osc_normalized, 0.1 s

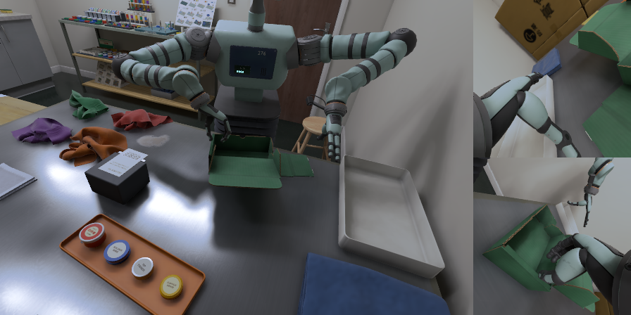R 480 -99 98, 28 3 -96, 6 100 5, 27, tips 13 19 104, 17 58 105, 4 58 105. L 517 241 110, 16 -10 -98, -99 1 -16, 81, tips 13 32 89, 22 -120 81, 4 -129 86. Base. Camera 1133 -25 509, -80 -1 -59, -6 100 7

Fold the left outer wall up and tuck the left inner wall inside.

[-0.004, 0.050, 0.008, -0.004, 0.050, -0.093, 0.34, 0.000, 0.000, 0.000, 0.000, 0.000, 0.000, 0.000, 0.000, 0.000, 0.002, 0.012, -0.006, 0.000, 0.000, 0.000, -0.99, 0.000, 0.000, 0.000, 0.000, 0.000, 0.000, 0.000, 0.000, 0.000, 0.000, 0.000, 0.000]
